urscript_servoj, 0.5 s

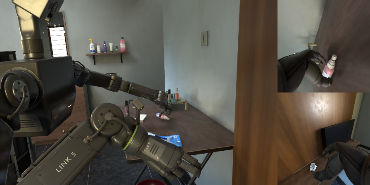R joints 11 53 -9 137 26 -78 102, 497 -252 982, 50 50 -71, 71 -71 0, 56, tips 13 5 104, 20 74 105, 5 73 105, -8 34 55, -18 33 50. L joints 55 61 -75 60 28 -63 47, 508 636 793, -35 47 -81, -80 -60 0, 48, tips 13 -9 104, 20 -70 105, 5 -70 105, -8 -34 55, -18 -32 50. Torso joints 692. Base. Camera 432 -688 1252, -6 97 -22, 100 5 -6
servoj([0.1900, 0.9273, -0.1631, 2.3838, 0.4572, -1.3566, 1.7800]) # right
rq_move(78) # right
set_thumb([0.013, 0.005, 0.104]) # right
set_index([0.020, 0.074, 0.105]) # right
set_middle([0.005, 0.073, 0.105]) # right
set_ring([-0.008, 0.034, 0.055]) # right
set_little([-0.018, 0.033, 0.050]) # right
servoj([0.9542, 1.0593, -1.3027, 1.0404, 0.4946, -1.0983, 0.8155]) # left
rq_move(103) # left
set_thumb([0.013, -0.009, 0.104]) # left
set_index([0.020, -0.070, 0.105]) # left
set_middle([0.005, -0.070, 0.105]) # left
set_ring([-0.008, -0.034, 0.055]) # left
set_little([-0.018, -0.032, 0.050]) # left
set_torso([0.692])
set_base([0.000, 0.000, 0.0000])

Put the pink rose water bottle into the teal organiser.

set_thumb([0.013, 0.004, 0.105]) # right
set_little([-0.017, 0.033, 0.049]) # right
servoj([0.9256, 1.0484, -1.3041, 1.0007, 0.4864, -1.0529, 0.8302]) # left
rq_move(152) # left
set_thumb([0.013, -0.017, 0.104]) # left
set_index([0.020, -0.060, 0.105]) # left
set_middle([0.005, -0.061, 0.105]) # left
set_little([-0.018, -0.032, 0.049]) # left
set_base([0.000, 0.000, 0.0001])
